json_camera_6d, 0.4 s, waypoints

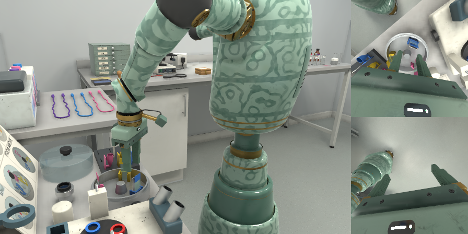R 350 -333 1555, -1 94 33, 41 -30 86, 110. L -121 128 749, -2 94 34, -36 31 -88, 38. Base. Camera 483, 1 -94 -33
{"right": {"position": [0.350, -0.333, 1.555], "rotation": [-0.913, -0.141, 0.383, 0.408, -0.297, 0.863], "gripper": 0.110}, "left": {"position": [-0.121, 0.128, 0.749], "rotation": [0.931, 0.139, -0.338, -0.365, 0.313, -0.877], "gripper": 0.038}, "base": [0.000, 0.000, 0.000]}

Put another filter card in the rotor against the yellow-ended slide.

{"right": {"position": [0.349, -0.333, 1.555], "rotation": [-0.913, -0.140, 0.383, 0.408, -0.297, 0.863], "gripper": 0.110}, "left": {"position": [-0.141, 0.108, 0.789], "rotation": [0.897, -0.137, 0.420, 0.442, 0.305, -0.844], "gripper": 0.038}, "base": [0.000, 0.000, 0.000]}
